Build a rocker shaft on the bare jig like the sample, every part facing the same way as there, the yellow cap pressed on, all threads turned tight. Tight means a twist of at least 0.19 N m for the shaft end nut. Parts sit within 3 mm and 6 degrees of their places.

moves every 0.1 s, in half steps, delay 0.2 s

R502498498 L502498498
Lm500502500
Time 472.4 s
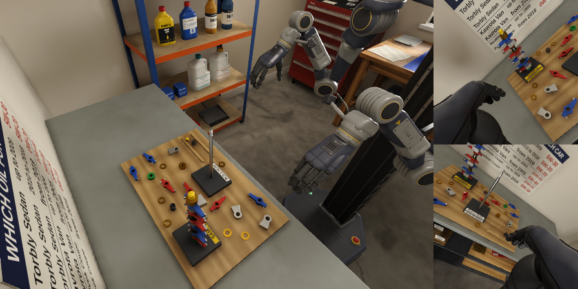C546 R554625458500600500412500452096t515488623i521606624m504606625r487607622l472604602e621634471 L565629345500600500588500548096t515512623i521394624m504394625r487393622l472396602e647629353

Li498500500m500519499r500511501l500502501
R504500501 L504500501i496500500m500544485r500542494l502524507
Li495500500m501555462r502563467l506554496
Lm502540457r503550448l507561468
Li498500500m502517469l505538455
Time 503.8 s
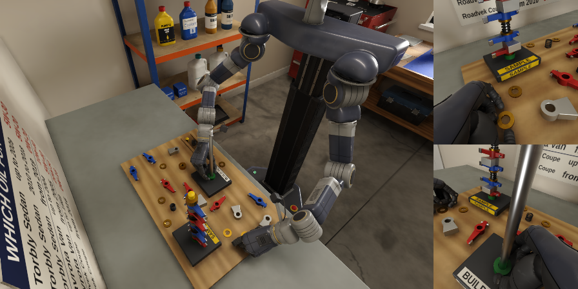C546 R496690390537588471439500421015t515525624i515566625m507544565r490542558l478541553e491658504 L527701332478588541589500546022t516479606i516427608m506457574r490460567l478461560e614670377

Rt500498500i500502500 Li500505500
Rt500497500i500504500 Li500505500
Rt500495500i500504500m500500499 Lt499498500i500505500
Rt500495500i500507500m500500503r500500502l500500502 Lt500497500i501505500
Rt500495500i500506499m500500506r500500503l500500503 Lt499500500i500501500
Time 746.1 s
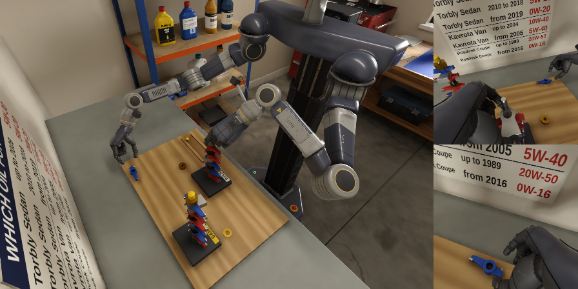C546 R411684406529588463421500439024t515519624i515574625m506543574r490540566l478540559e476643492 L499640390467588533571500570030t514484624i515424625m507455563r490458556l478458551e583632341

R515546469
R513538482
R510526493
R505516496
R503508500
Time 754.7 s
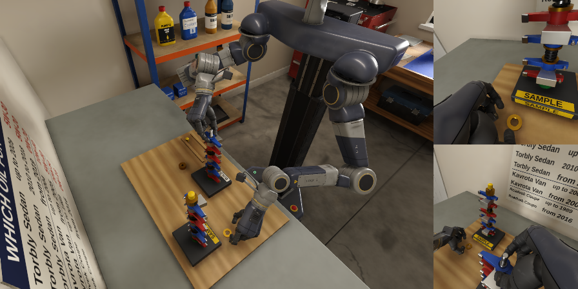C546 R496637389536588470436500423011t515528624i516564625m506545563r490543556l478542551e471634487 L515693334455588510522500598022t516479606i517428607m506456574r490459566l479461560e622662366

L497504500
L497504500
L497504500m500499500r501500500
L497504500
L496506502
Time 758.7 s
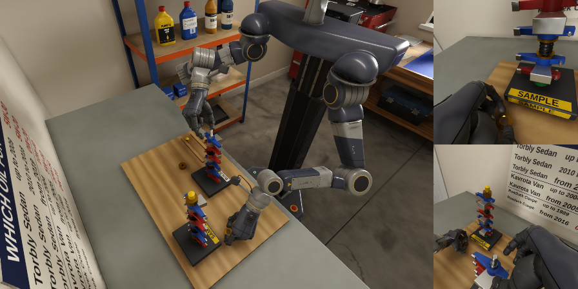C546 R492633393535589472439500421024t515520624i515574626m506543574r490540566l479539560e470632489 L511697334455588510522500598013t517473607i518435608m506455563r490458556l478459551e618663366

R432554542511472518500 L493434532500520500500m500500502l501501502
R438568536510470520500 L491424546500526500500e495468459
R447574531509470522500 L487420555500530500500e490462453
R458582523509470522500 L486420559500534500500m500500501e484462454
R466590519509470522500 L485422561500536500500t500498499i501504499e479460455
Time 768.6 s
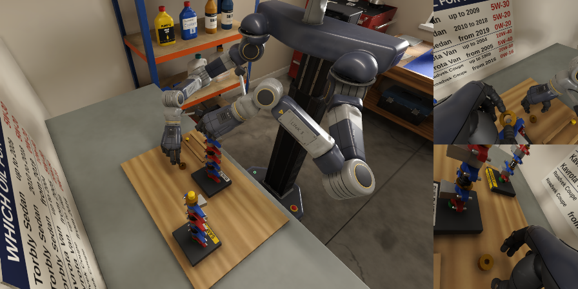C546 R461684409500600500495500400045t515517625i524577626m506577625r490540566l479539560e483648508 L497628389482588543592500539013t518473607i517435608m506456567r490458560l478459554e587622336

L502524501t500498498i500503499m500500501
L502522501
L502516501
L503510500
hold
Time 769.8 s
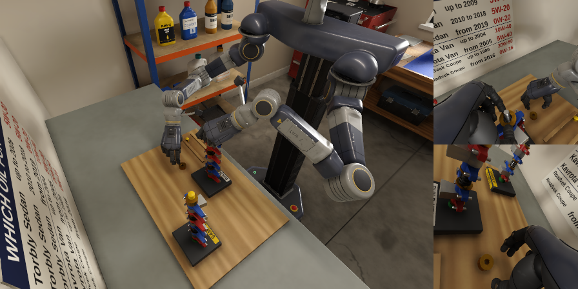C546 R462684409500600500495500400045t515517625i524577626m506577625r490540566l479539560e483648508 L497635389482588543592500539013t518473607i517435608m506456568r490458560l478459554e589627337

L503504500
hold
hold
hold
R516522492 L502502501
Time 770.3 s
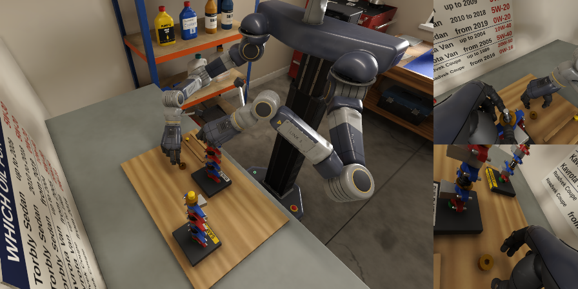C546 R462684409500600500495500400045t515517625i524577626m506577625r490540566l479539560e483648508 L497636389482588543592500539013t518473606i517435608m506456568r490458560l478459554e589628338

R529544484 L503504502
R524546488502498501500
R508536496 L502500501
R502526501500500500500
R500516503
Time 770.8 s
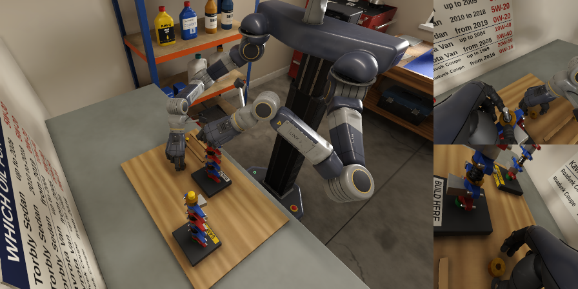C546 R465693407499600501496500400045t515517625i524577626m506577625r490540566l479539560e486652507 L497637389482588543592500539013t518473606i517435608m506456568r490458560l478459554e589629338

R500508503
hold
hold
hold
Rt500505500i500494500m500495500 Lt500499500i500502499
Lt500499500i500501500
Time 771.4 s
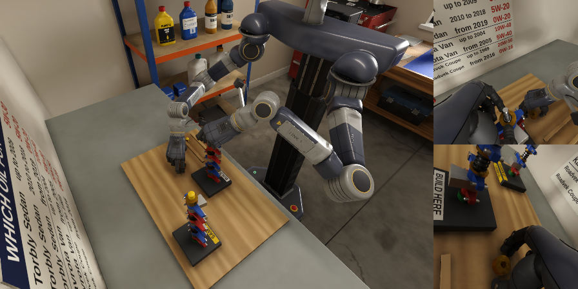C546 R465696407500600500496500400045t515517625i524577626m506577625r490540566l479539560e487653507 L497637389482588543592500539013t518473606i517435608m506456568r490458560l478459554e589629338

Rt500505500i500494500m500495500 Lt500502500i500498500
Rt500505500i500494500m500495500 Lt500504501i500497500
Rt500504500i500494500m500495500 Lt499505500i499495500
R502500501t500505500i500494500m500495500 Lt499505500i499494500m500500503r500500502l500500502
Rt500505500m500495500 Lt499503499m500501505r500501504
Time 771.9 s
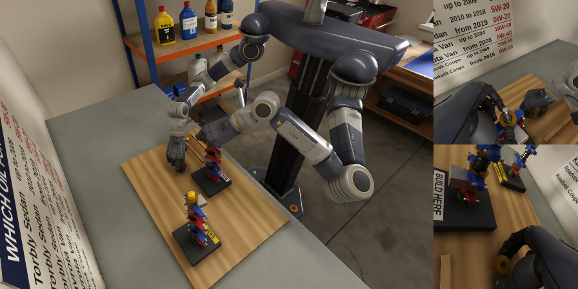C546 R465696407500600500496500400029t515524625i524567626m506569625r490540566l479539560e487653507 L497637389482588543592500539018t517477607i517432608m506456568r490458560l478459554e589629338

Rt500500499i500499500m500495500 Li500497499r500501504
Rt500505499i500496499m500498499 Lm500500503r500501503l500500502
Rt500511497i499493498m500497498r500500498l500501498 Lr500500502
Rt501513497m500497498r500500497l500500497 Lm500500501r500500502
Lm500500501
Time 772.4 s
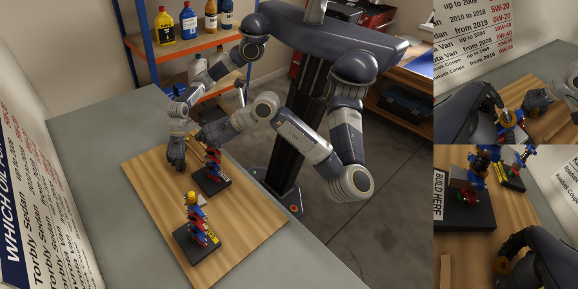C546 R465696407500600500496500400026t515524625i524565626m506565626r490540566l479539560e487654506 L497637389482588543592500539023t516480606i517427607m506456573r490459564l478459557e589629338

R502494501m500496498r500500497l501500497 L502494501l500501501
R503486500i499493498r500500497 L502484501
R503474500m500495498l501501498 L506478495
R503464500500496500500t502512498r500500497l500500498 L510478483l501500501e510484493
R505452496500490500500t502513497l500500498 L521480465e529490491
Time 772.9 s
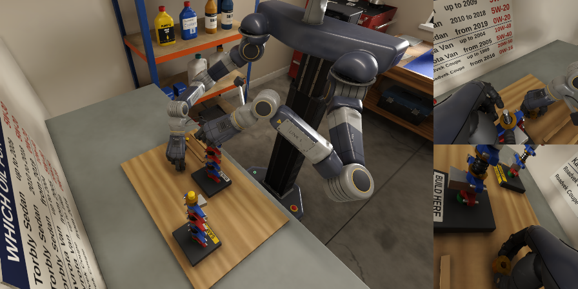C546 R465694407500600500496500400025t515526624i524565626m506566625r490540561l479539555e487653507 L497635389482588543592500538023t516480606i517427607m506456574r490459566l478460559e589628338

R509436492500482500500t502514497i499492498r500501497l500500498e464462488 L532482449l501501501e545500493
R512422484500474500500t502515496m499494498l500501498e455454480 L543490435500498500500e562510496
R515412479500468500500e455450470 L553500422500496500500e573520502
R519410477500466500500i498491497r499501499l500501499e459448462 L556510417500496500500e579528511
R522412477500464500500m500494498l500501499e462446457 L559518417500496500500e577532517
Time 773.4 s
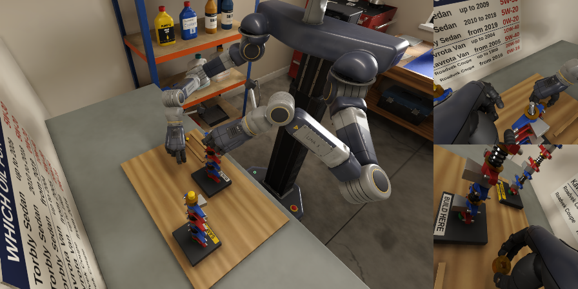C546 R468676404500600500515500401024t515526624i524565626m506566625r491541557l479540552e477643502 L506632373481588543592500540023t516480606i517427607m506456574r490459566l479461560e603628336

R523418475500464500500e466448452 L558528421500496500500e574534525
R523420475500464500500r500501499e471450449 L557538423e567536530
R526422475500464500500e476450445 L555548429500498500500e558538536
R529424474500464500500e482450444 L552556434500496500500e552540541
R529424474501466498500e486448442 L548558441498496499500
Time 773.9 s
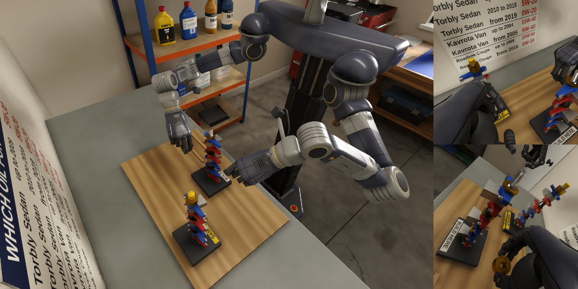C546 R473655397499600500544500410024t515526624i524565626m506565625r490542556l478541551e470631492 L521639353480588543590500543023t516480606i517427607m506456574r490459566l479461560e620636342

R532424474500466500500e491450438 L541560451498496499500
R539424471498464499500e496448435 L533552459
R544424471500464500500 L524538468
R549430471500468500500 L517522480
R553442475500472500500 L508508493
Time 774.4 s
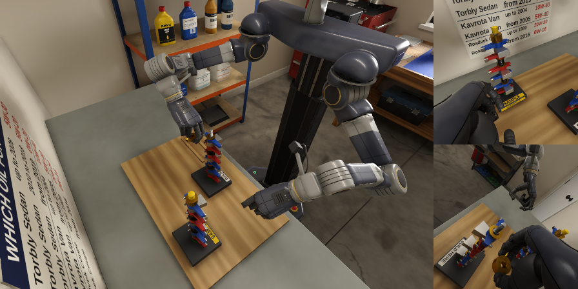C546 R484632389500600500574500433024t515526624i524565626m506565625r490542556l478541551e467614472 L532655338478588542589500545023t516480606i517427607m506456574r490459566l479461560e631647354

R551456481500478500500 L502500501
R543474489500488500500
R528488496
R512494501
R502498504498500499500
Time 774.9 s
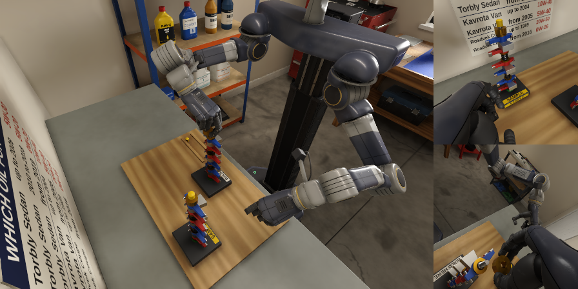C546 R495623384499600500584501446024t515526624i524565626m506565625r490542556l478541551e470608462 L533657337479588542589500545023t516480606i517427607m506456574r490459566l479461560e632647354

R500498503
hold
R503498510
R505500524
R505500531e491502526
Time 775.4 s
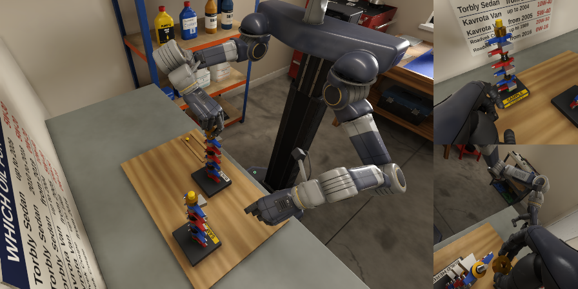C546 R496622383500600500584500446024t515526624i524565625m506565625r490542556l478541551e470608461 L533656337479588542589500545023t516480606i517427607m506456574r490459566l479461560e632647354

R503500530e493504520
R502502521e496506512
R503506510
R500508503
R500506503
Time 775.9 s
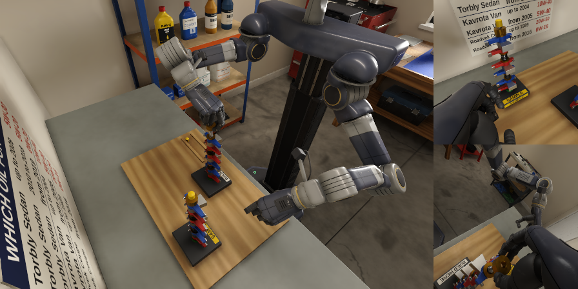C546 R497623389500600500584500446024t515526624i524565625m506565625r490542556l478541551e468610467 L533656337479588542589500545023t516480606i517427607m506456574r490459566l479461560e632647354

R500504503
R500504503
R500504503
R502504504
R502504504
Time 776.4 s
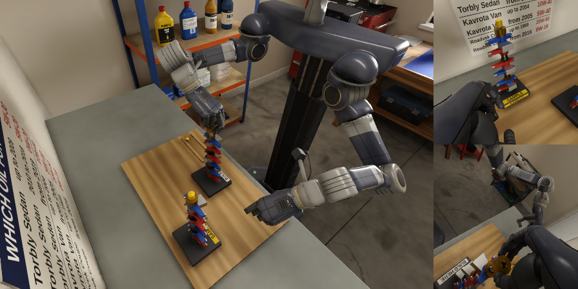C546 R497625389500600500584500446024t515526624i524565625m506565625r490542556l478541551e468611467 L533656337479588542589500545023t516480606i517427607m506456574r490459566l479461560e632647354

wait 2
R500498503
hold
R500502503
R500510503
R500514503
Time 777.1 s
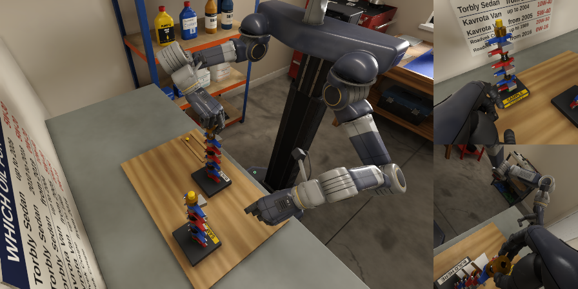C546 R497626389500600500584500446024t515526624i524565625m506565625r490542556l478541551e468611467 L533656337479588542589500545023t516480606i517427607m506456574r490459566l479461560e632647354

R500512503
R502510504
R502510504
R500508503500524500500
R500504503502566501500e490504544
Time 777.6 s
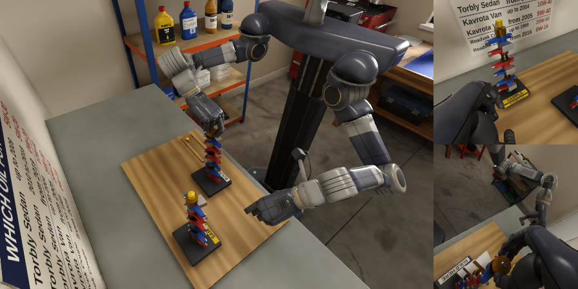C546 R497629389500600500584500446024t515526624i524565625m506565625r490542556l478541551e468614468 L533656337479588542589500545023t516480606i517427607m506456574r490459566l479461560e632647354

R500500503500596500500t501515496m500495499r500501500
R500500503499604502500
R500500503500604500500e491472533
R500500503500602500500
R500500503500602500500
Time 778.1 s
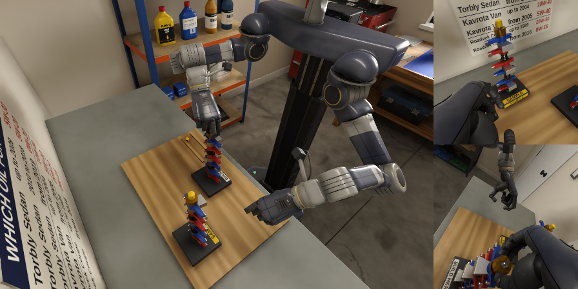C546 R497630389499600501528501404024t514527624i524565625m506566625r490543556l478541551e466614478 L533656337479588542589500545023t516480606i517427607m506456574r490459566l479461560e632647354

R500500503500604500500
R500500503498606499500e511446438
R500500503498606499500t504514497e521438424
R500498503500586500500e523436435
R500498503500546500500
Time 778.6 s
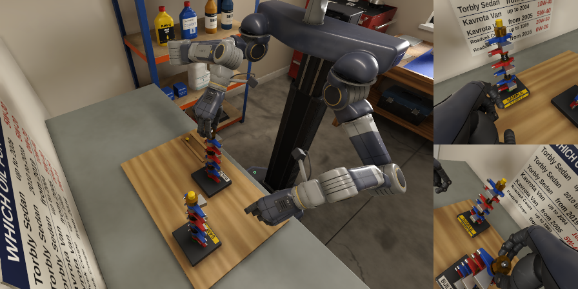C546 R497630389500600500429500429024t514527624i524565625m506566625r490543556l478541551e467598468 L533656337479588542589500545023t516480606i517427607m506456574r490459566l479461560e632647354

hold
hold
hold
R500500503500506500500t501508498i499494499m500497499e502488497
R500502503500502500500t500501500i500499500m500499500e502476504
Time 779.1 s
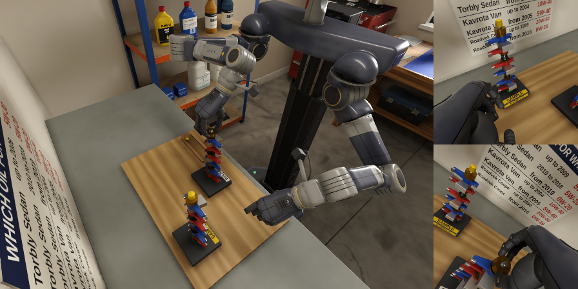C546 R497630389500600500417500445024t516526624i524565625m506565625r490543556l478541551e469593463 L533656337479588542589500545023t516480606i517427607m506456574r490459566l479461560e632647354

R500502503500462500500t500499500i500501500m500502500e487486545
R500502503500416500500t500498500i500503500m500503500
R499500504500396500500t500497500i500504500m500504500e473544590
R499498504498394499500t500495500i500506500m500505500r500499502l500499501e483536580
R500496503498396499500t500497500r500497503l500499503e490532560
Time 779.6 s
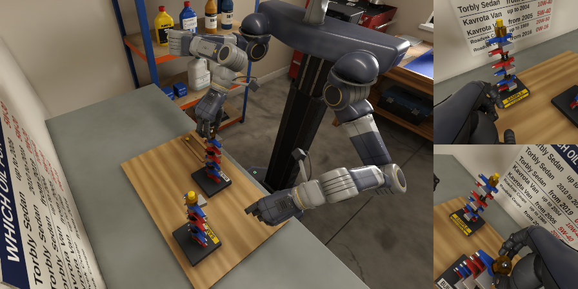C546 R497631389500600501443501418029t515524625i524568626m506568625r490543556l478541551e467592471 L533656337479588542589500545023t516480606i517427607m506456574r490459566l479461560e632647354

R502496501498400499500r500498506l501497504
R502498501498402499500r500500504l501499505
R500500500498402499500r500500503
R499500502498398499500r500500502l500500502e507534453
R500500503500392500500r500500502l500500502
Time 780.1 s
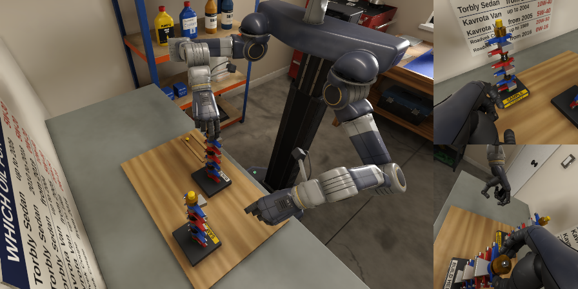C546 R497630389500600501534501406038t515520625i524573626m506573626r490541562l479539556e464603483 L533656337479588542589500545023t516480606i517427607m506456574r490459566l479461560e632647354

R503498502499390502500t500501500r500500502
R503498502497390500500r500500502l500500502e525486406
R502498501498410499500
R500498503500454500500r500499502
hold
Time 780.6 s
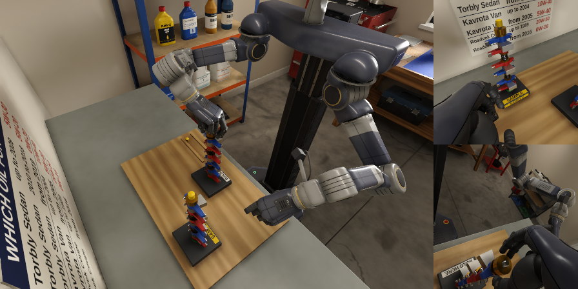C546 R497630389501600500599499484037t515521625i524573626m506573626r490541565l478539559e470606461 L533657337479588542589500545023t516480606i517427607m506456574r490459566l479461560e632647354

hold
R499498504499500502500
hold
R502500501
hold
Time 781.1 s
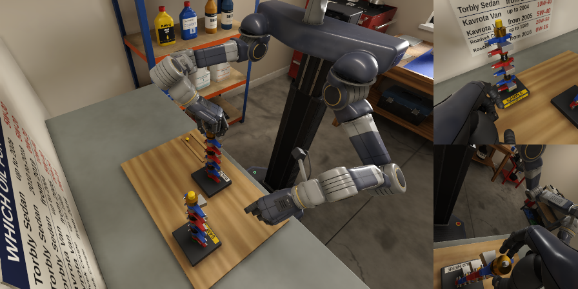C546 R497630389500600500599500489037t515521625i524573626m506573626r490540566l478539559e471606459 L533656337479588542589500545023t516480606i517427607m506456574r490459566l479461560e632647354

hold
R499500504
hold
hold
hold
R502500504t500506500i499494500m500494500
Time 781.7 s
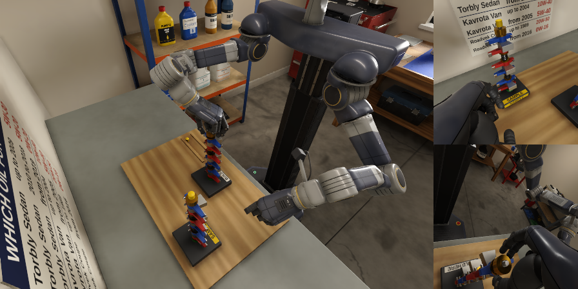C546 R497630389500600500599500489037t515521625i524573626m506573626r490540566l478539559e471606459 L533656337479588542589500545023t516480606i517427607m506456574r490459566l479461560e632647354

hold
Rt500505500i500493500m501494500
Rt499500500i500493500m501494500
Rt500503499i500497499m500498499
Rt500509498i499497498m500497498r500501498l501500499
Rt501514497i499496498m499496498r500500497l501500497
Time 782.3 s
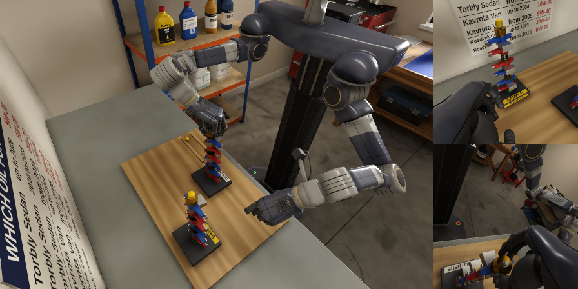C546 R497630389500600500599500489027t515524625i524566626m507566626r490540566l478539559e471606459 L533656337479588542589500545023t516480606i517427607m506456574r490459566l479461560e632647354

Ri499495499m500495498
R500498503500520500500i499494499m500494498r500500497l501500497
R500498503500564500500i499493498r500500497e480506555
R499498504500596500500r500500497l500500498
R499498504500606500500r500500497l500500498
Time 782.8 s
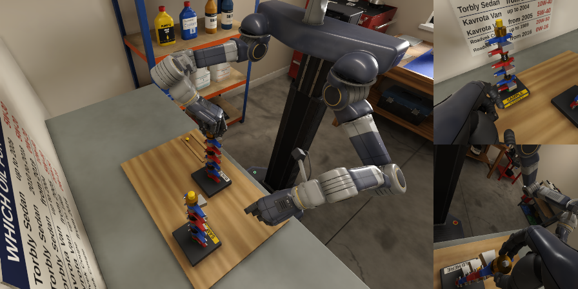C546 R497631389499600500597501477025t515527624i524567626m507566625r491540562l479539556e470606461 L533656337479588542589500545023t516480606i517427607m506456574r490459566l479461560e632647354

R500498503500606500500e485494578
R500498503497604500500t502511497r500500497l500501498
R500498503497600500500e493456547
R500498503500596500500
R500498503500594500500r499501499l500501499
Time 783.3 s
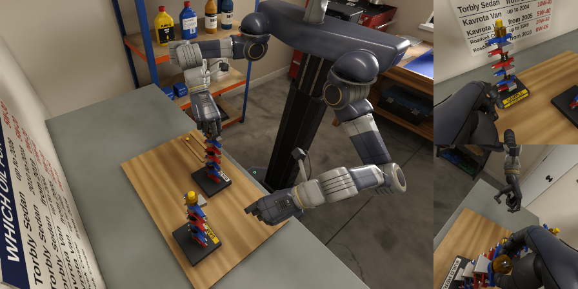C546 R497631389499600500527500404025t515527624i524567625m507567625r491540558l479540553e464603484 L533656337479588542589500545023t516480606i517427607m506456574r490459566l479461560e632647355

R500498503500596500500e506450472
R500498503500598500500
R500498503498602499500t502511498r500502499l500501499
R500498503500606500500e528450411
R500496503499576502500
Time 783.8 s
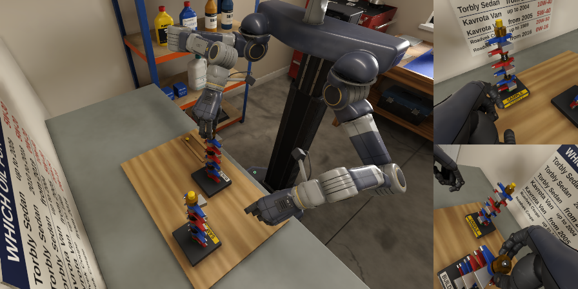C546 R497631389500600501449501414025t516527624i524567625m507566625r490541557l478541552e465591479 L533656337479588542589500545023t516480606i517427607m506456574r490459566l479461560e632647354

R500496503499534502500
hold
hold
R500498503500504500500i499495499m499495498r500501499
R500498503500502500500t500505499i500498500m500498500
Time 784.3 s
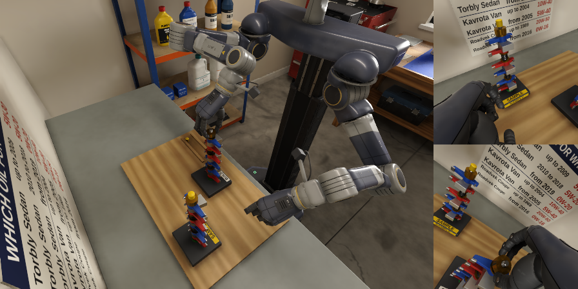C546 R497631389500600500416500445025t516526625i524567625m507566625r490542556l478542551e470584466 L533656337479588542589500545023t516480606i517427607m506456574r490459566l479461560e632647354

R500500503500462500500t499500500i500501500m500501500r500499500
R500500503501416498500t500498500i500502500m501502500r500499501e473530577
R499500504498400499500t500497500i500503500m500503500
R501498506498402499500t500496500i500504500m500504500e481542576
R502498504498404499500t499496500i500504500m500505500r500499502l500499501
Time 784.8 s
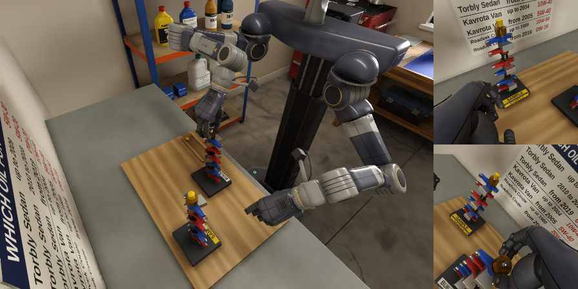C546 R497631389500600501443501418029t516524625i524568625m507568626r490542556l478542551e467587473 L533656337479588542589500545023t516480606i517427607m506456574r490459566l479461560e632647354

R502498501498406499500i500503500r500499506l501498505e494552528
R502500501498406499500t499499500l500499504
R502500501500406500500l500499503
R502500501499404502500r500500502l500500502
R502498501499396502500r500500502e510528440
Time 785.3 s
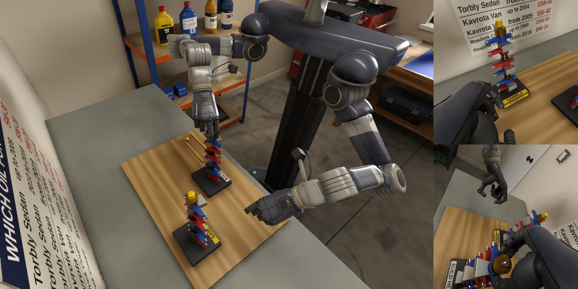C546 R497631389500600501536501407038t515520625i524573625m507573626r490541562l478540555e464603483 L533656337479588542589500545023t516480606i517427607m506456574r490459566l479461560e632647354

R500500503500390500500l500500502e514502424
R500500503500390500500r500500502e520482413
R502498501498398499500l500500502
R502496501498436499500r500500502
R502498504499476502500
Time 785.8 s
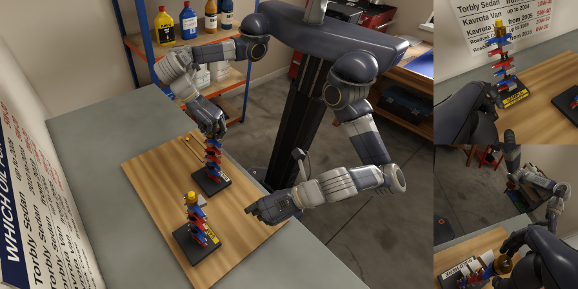C546 R497631389500600501596500470038t515520625i524573625m507573626r490541565l478540558e467605468 L533657337479588542589500545023t516480606i517427607m506456574r490459566l479461560e632647354

hold
Rl501499501
hold
hold
R500500500
